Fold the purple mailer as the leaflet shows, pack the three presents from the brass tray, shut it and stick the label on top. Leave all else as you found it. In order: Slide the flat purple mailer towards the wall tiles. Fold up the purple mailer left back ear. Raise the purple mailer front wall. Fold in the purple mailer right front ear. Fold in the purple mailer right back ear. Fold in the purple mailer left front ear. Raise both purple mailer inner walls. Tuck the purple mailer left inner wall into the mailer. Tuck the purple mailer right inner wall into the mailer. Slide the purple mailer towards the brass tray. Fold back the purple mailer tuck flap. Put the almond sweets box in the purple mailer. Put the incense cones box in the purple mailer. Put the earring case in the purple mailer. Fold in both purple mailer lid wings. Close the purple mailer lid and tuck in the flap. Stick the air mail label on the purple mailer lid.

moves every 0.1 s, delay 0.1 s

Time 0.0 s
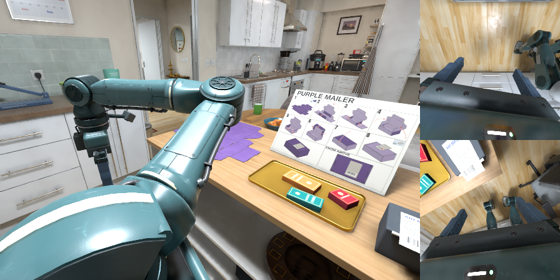C524 R594551295500600500551500414110e592510221 L434575357501600500552499414110e507523347 E560524

hold
R500498500 L500498500
R500493500e500493500 L500493500e500493500
R500485500e500485500 L500486500e500485500
R500479500e500479500 L500479500e500479500
R500475500e499477500 L500474500e500477500
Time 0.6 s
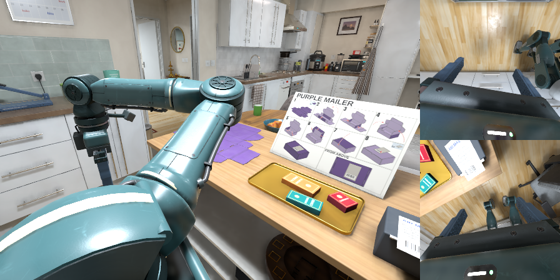C524 R594551295500600500551500414110e591511221 L434575357501600500552499414110e507524347 E560524

R500473500e499476501 L500473500e500476500
R500474500e499476500 L500475500e500476500
R500478500e500477500 L500478500e500477500
R500478500e500478500 L500478500e500477500
R500479500e500479500 L500479500e500478500
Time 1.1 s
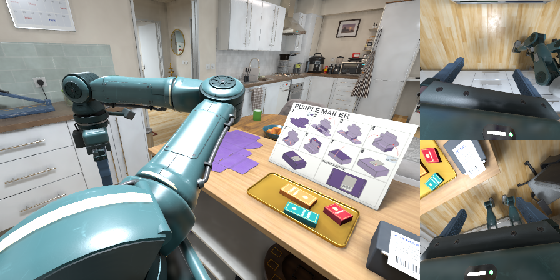C524 R594550295500600500551500414110e591510221 L434573357501600500552499414110e507524346 E560524

R500479500e500479500 L500478500e500479500
R500479500e500479500 L500479500e500479500
R500479500e500479500 L500480500e500479500
R500479500e500479500 L500480500e500479500
R500483500e501480499 L500483500e500481501
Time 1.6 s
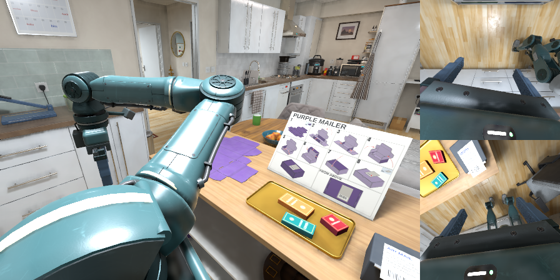C524 R594549295500600500551500414110e591510221 L434573357501600500552499414110e507524346 E560524

R500489500e502484499 L500488500e500484501
hold
hold
L500500500
hold
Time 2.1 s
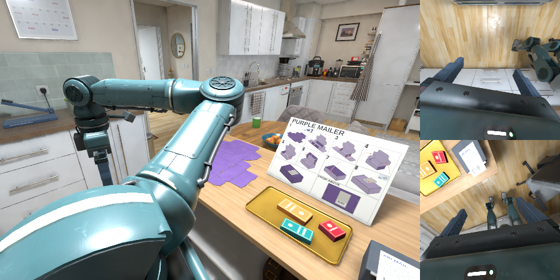C524 R594551295500600500551500414110e592510221 L434575357501600500552499414110e507523347 E560524

hold
hold
B500501500
B500503501
B500505501
B501507501
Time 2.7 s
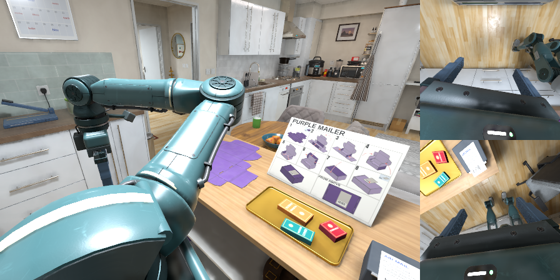C524 R594551295500600500551500414110e592510221 L434575357501600500552499414110e507523346 E560524

B501509501
B501511502
B500513503
B500515503
B501517503
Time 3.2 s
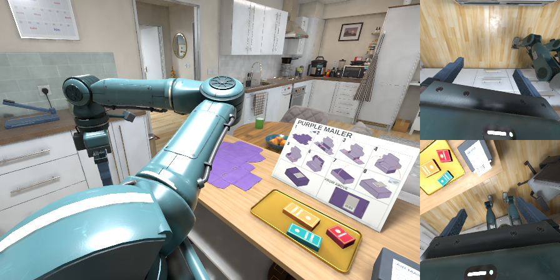C524 R594551295500600500551500414110e592509220 L434575357501600500552499414110e507523346 E560524

B501519503
B501520504
B501521504
B502523504
B502525504
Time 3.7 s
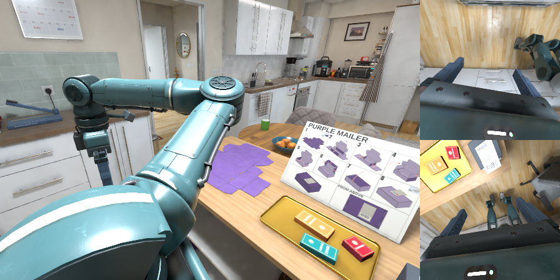C524 R594551295500600500551500414110e592510220 L434575357501600500552499414110e508523346 E560524

B502527505
B501529506
B501530506
B501531506
B502532506
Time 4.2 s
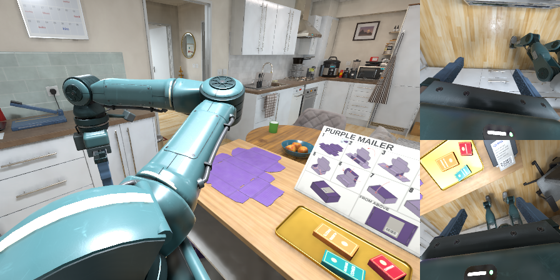C524 R594551295500600500551500414110e592509220 L434575357501600500552499414110e508523345 E560524

B502533506
B502535506
B502536506
B502537507
B502538507
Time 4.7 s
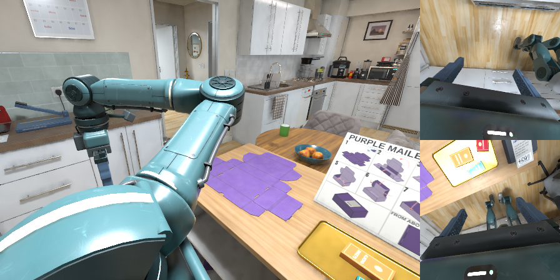C524 R594551295500600500551500414110e592509219 L434575357501600500552499414110e508523345 E560524

B502539507
B502539507
B502540507
B502540508
B502541508
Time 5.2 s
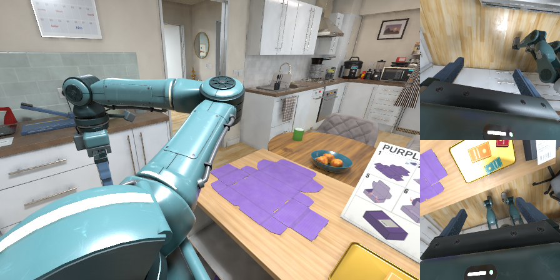C524 R594551295500600500551500414110e592510219 L434575357501600500552499414110e508523345 E560524

B502541508
B502542507
B502542507
B502543508
B503542508
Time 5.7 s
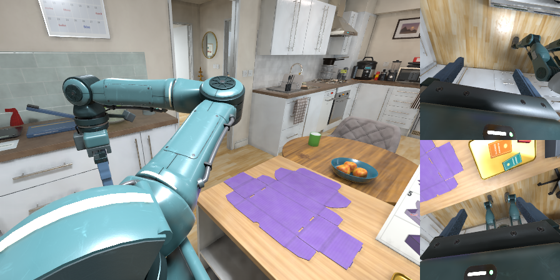C524 R594551295500600500551500414110e593509219 L434575357501600500552499414110e508523345 E560524

B503542508
B502542508
B502542508
B502541507
B502541507
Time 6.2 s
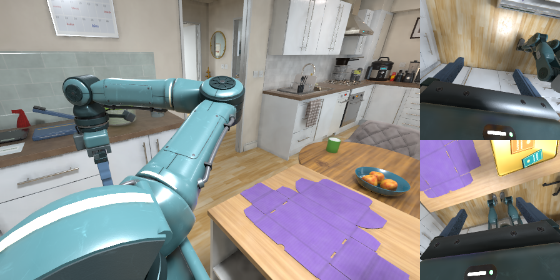C524 R594551295500600500551500414110e593509219 L434575357501600500552499414110e508523345 E560524

B502540507
B502540508
B502539507
B502539507
B502537507
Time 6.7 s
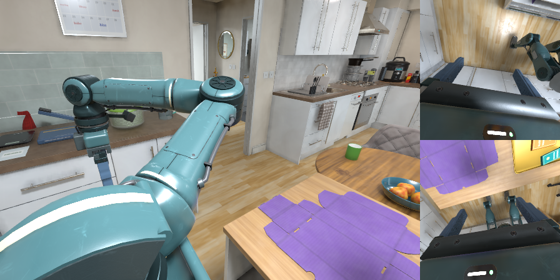C524 R594551295500600500551500414110e593509219 L434575357501600500552499414110e508523345 E560524

B502536507
B502535507
B502535506
B502533506
B502532506
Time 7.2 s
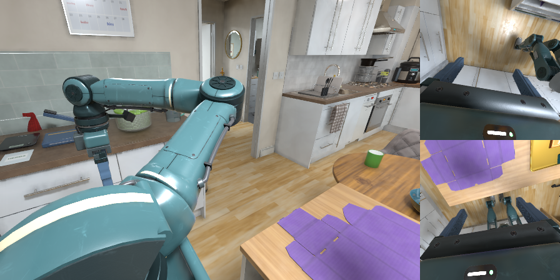C524 R594551295500600500551500414110e592509219 L434575357501600500552499414110e508523345 E560524

B501530506
B501529505
B501528505
B502526505
B502524504
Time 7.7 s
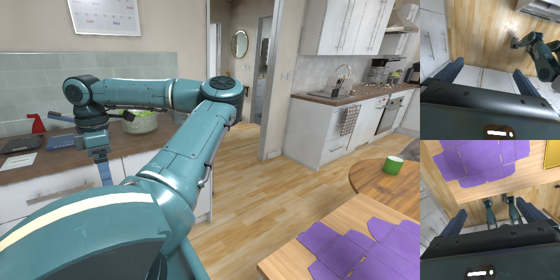C524 R594551295500600500551500414110e592509220 L434575357501600500552499414110e508523345 E560524

B501523504
B501522504
B501520504
B501517503
B501515503
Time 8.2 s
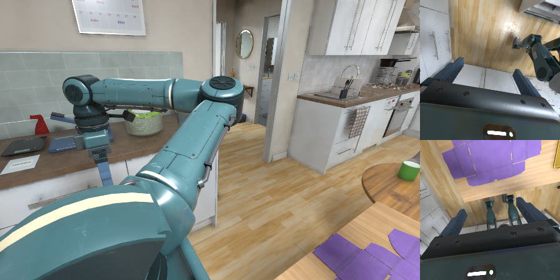C524 R594551295500600500551500414110e592509220 L434575357501600500552499414110e508523345 E560524

B501514503
B501512502
B500510502
B500508501
B500507501
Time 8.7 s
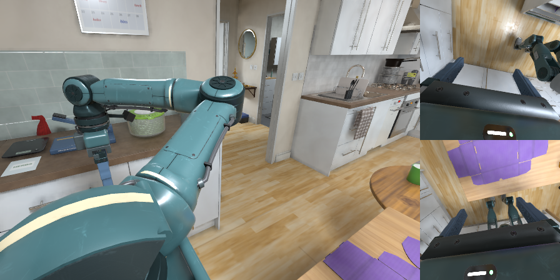C524 R594551295500600500551500414110e592509221 L434575357501600500552499414110e507523346 E560524

B501504501
B500502501
hold
hold
hold
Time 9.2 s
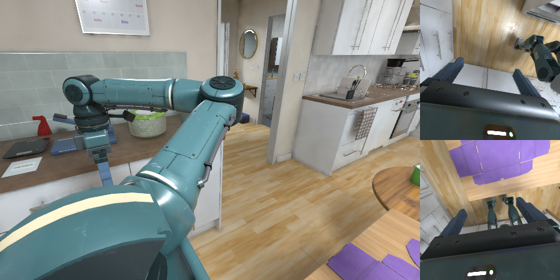C524 R594551295500600500551500414110e591509221 L434575357501600500552499414110e507523347 E560524

hold
E498501
E483507
E456518
E421533
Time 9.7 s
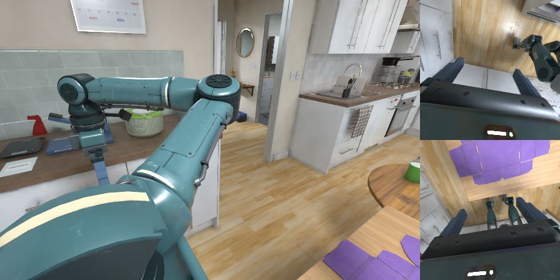C525 R592551298500600500554500416110e592509224 L430575355501600500554499416110e503523347 E558525

E389546
E366555
E357559
E361558
E379550
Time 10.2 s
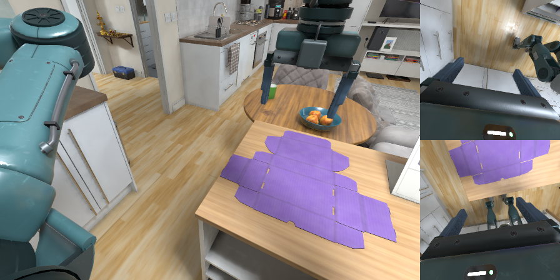C540 R535545337500600500592500462110e578504277 L370569291501600500593499462110e435517327 E523539

E409538
E446522
hold
hold
hold
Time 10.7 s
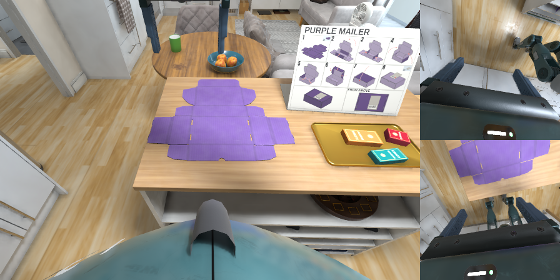C549 R492542343500600500600500500110e554500303 L356566238501600501600499500110e403514295 E500549

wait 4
R498501500500501501500
R494502499499502504500
R489503497497503507500
R483504496495505511500
R477504495494508515500
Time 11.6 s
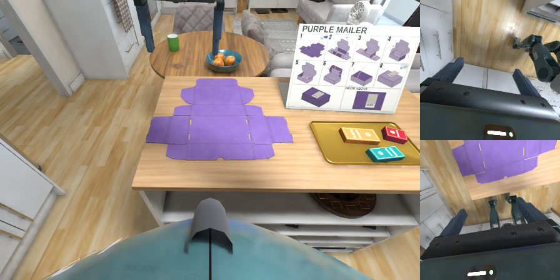C549 R489543343495600499600505498110e554501304 L356566237501600501600499501110e402514295 E500549

R472503494491511518500e506509505
R467500493488514521500e507510505
R464495493486516524500e509514507
R462489494482519526500e511518508
R462482496477522528500e512519508
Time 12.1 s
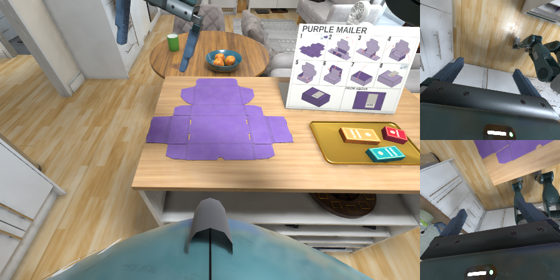C549 R473543339460591486590535473110e557507307 L356566237501600501600499501110e402514295 E500549

R463474500473524529500
R467466506468526530500
R474460514462527531500
R483456524457528532500
R494454535453529531500e516528505
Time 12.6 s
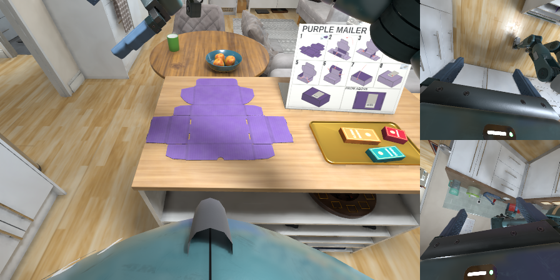C549 R456529341414546478543541419110e563519311 L356566237501600501600499501110e402514295 E500549

R506456546448528531500e518527502
R520463556444526532500e517530502
R533475566441525533500e517532501
R544489572440524534500
R554505574439523534500
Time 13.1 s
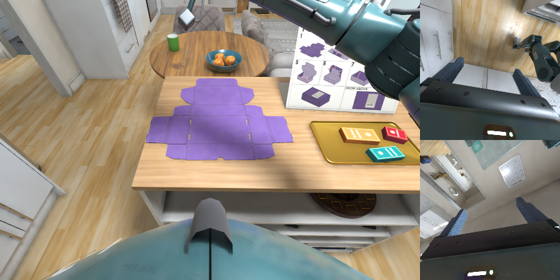C549 R461509366402485514494458410110e572534313 L356566237501600501600499501110e402514295 E500549

R562523572439521535500
R567539567440521535500
R569555559442521534500
R569566548444521533500e516526491
R568574536447522532500e516521491
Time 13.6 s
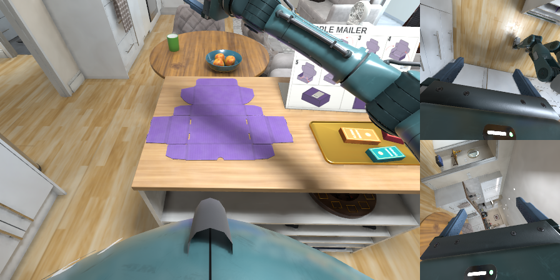C549 R492523402434482573522403496110e580550310 L356566237501600501600499501110e402514295 E500549

R565576523450523530500e516518490
R562576510454524528500e515515491
R558573500458524525500e515512491
R553568492461524521500e513510491
R547562485465523518500e512508492
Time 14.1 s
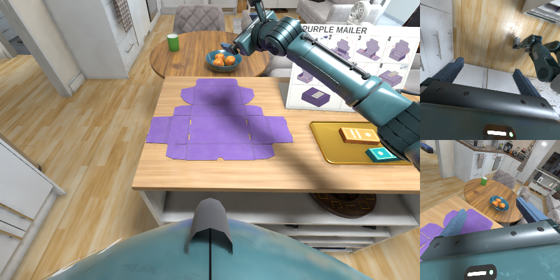C549 R526562412468531589576453544110e589559305 L356566237501600501600499501110e402514295 E500549

R542555480468522516500e512505493
R537546478472521513500e510504494
R532539477476519510500e509503494
R527533477479517508500e508501495
R521526479483514507500
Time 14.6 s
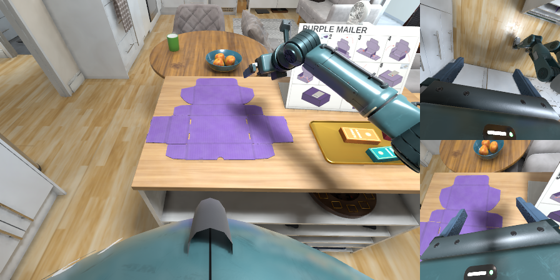C549 R548589402486570570597498523110e595562301 L356565237501600501600499501110e402514295 E500549

R516519483486511505500
R512514486490509503500
R508509491493506502500
R504504496
R501500499
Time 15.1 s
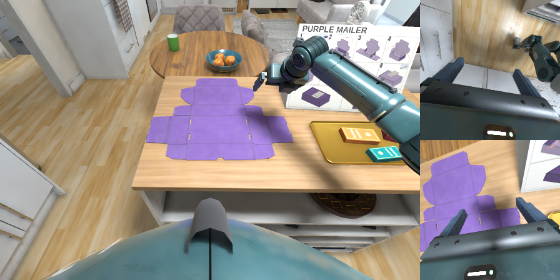C549 R556599394491583554600509502110e598564299 L356566237501600501600499501110e402514295 E500549

hold
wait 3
L500499499499500500500
L500498498498499501500
L499497497497498501500
L499495496496497502500
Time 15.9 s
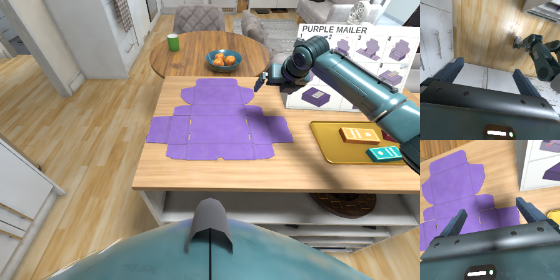C549 R556599393491584554600509502110e598564299 L356565237500600499600500501110e403514295 E500549

L498493494494497502500
L499492493493497503500e502512506
L498490493491496504500e503515507
L498488493490495505500e505516508
L498486492489495505500e504517507
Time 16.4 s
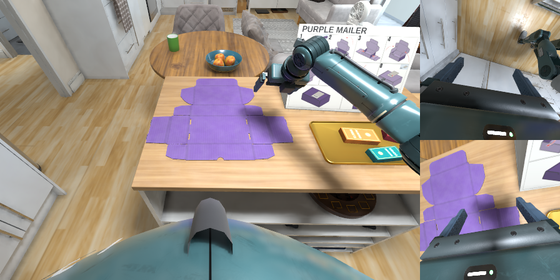C549 R556599393491584554600509502110e598564299 L355562233496599488600505507110e404519298 E500549

L499484492488494506500e504519507
L498483493487494507500e505520507
L498481494486494508500e505525507
L499478495486494509500e506526507
L499476497485494511500e508528507
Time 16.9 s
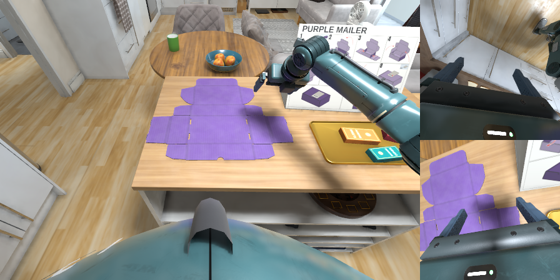C549 R556599393491584554600509502110e598564299 L354553230487593465597519515110e406529302 E500549

Re500501499 L500475499484494512500e508531505
L500474503483494513500e507534503
L501473506483494514500e507535501
L502472509482495515500e509537500
L503472513482496516500e510538498
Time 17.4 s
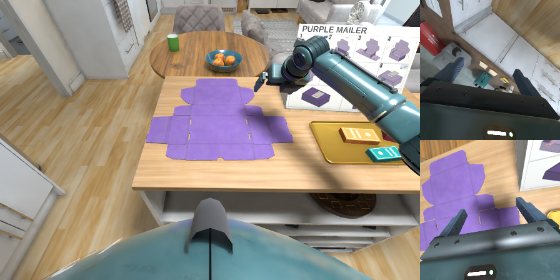C549 R556599393491584554600509502110e598564299 L354540230474574438588544516110e410546304 E500549

L504473517482498516500e510540495
L505474521482499517500e510542492
L506476525482500519500e511544489
L508479530482502520500e511545485
L509483534482504519500e512545481
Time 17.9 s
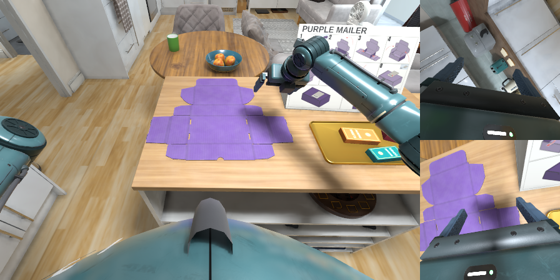C549 R556599393491584554600509502110e598564299 L356526239459539418569572499110e416567301 E500549

L511487537482506519500e512544477
L512491540481507519500e512543473
L514494543480508518500e509542468
L515497545478508516500e504538463
L516498548473505515500e496534458
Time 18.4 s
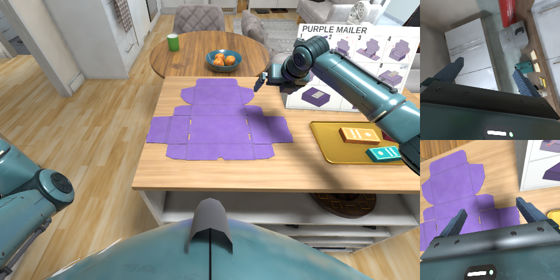C549 R556599393491584554600509502110e597564299 L362519259444493418539585466110e422590288 E500549

L517498553466500514500e485528454
L520499560457492514500e471519449
L522503567450482517500e458507446
L522513570449474521500e450495448
L521525570450470526500e448484453
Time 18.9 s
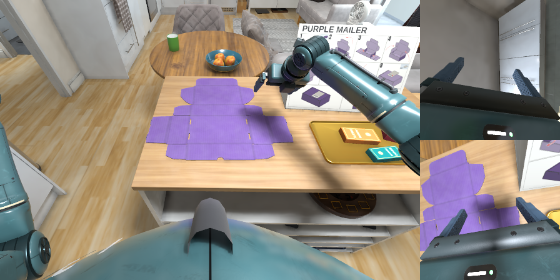C549 R556599393491584554600509502110e597564299 L372518288458430443525551418110e412603263 E500549

L521540572451468531500e450476458
L522558584447467536500e455469467
L525570597446467535500e466471483
L527563596454472528500e483481501
L531547586465478519500e497493514
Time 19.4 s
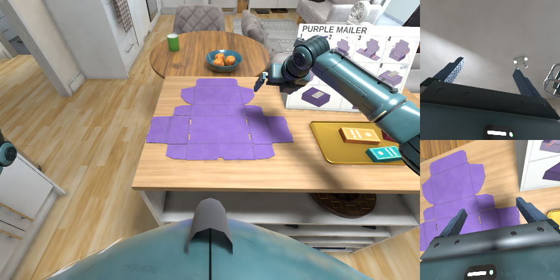C549 R556599393491584554600509502110e598564299 L384542331518405524563492422110e390591245 E500549

L536530575473484513500e504499521
L540522568477487511500e508501524
L544516562479489511500e510500526
L548512556481491512500e511499527
L551510550482493514500e511498528
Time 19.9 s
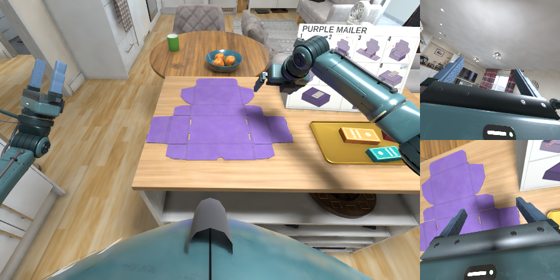C549 R556599393491584554600509502110e598564299 L403560370525436572585478452110e392591256 E500549

L552509545482495515500e511497528
L552508539483496516500e511495528
L551507534484497517500e511492528
L548508529484498517500
L544509524484499516500
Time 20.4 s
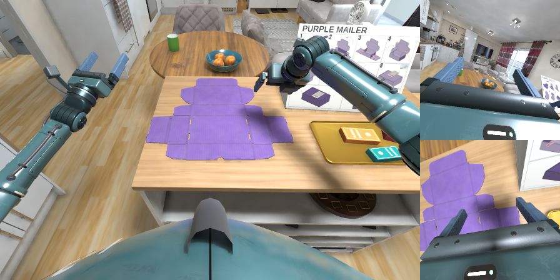C549 R556599393491584554600509502110e597564299 L430566393530469590593488465110e398589270 E500549

L540510519483499514500
L535513515482500513500e509487524
L530516511482500511500e509487522
L526520508481500508500
L521521505480499506500
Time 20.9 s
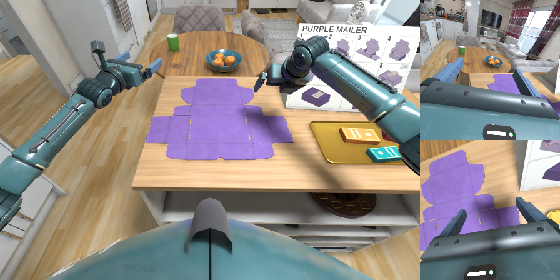C549 R556599393491584554600509502110e597564299 L451573403533506594594500467110e403583283 E500549

L517522502479499505500
L513522498479498504500e506483516
L509523496479497503500e505483515
L506522494480496502500e505485513
L503520492481496502500e505486512
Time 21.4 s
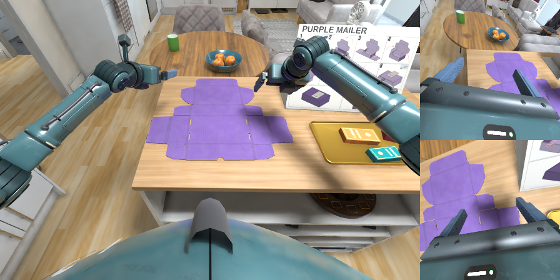C549 R556599393491584554600509502110e598564299 L460586403529542586595496470110e407576292 E500549

L501517490482496502500e505486511
L500515489483495502500e504486510
L499513489484495502500e504488509
L498511490486496502500e504490507
L498509490488496501500e504491506
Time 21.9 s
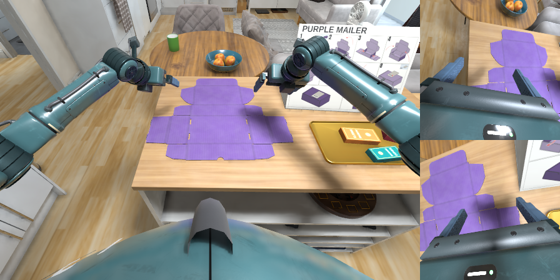C549 R556599393491584554600509502110e597564299 L461595398521569570597491480110e409569297 E500549

L497507491490496501500e503491506
L497506492491497502500e502492505
L497504493492497502500e502493504
L498503494494498501500
L499501496496498501500
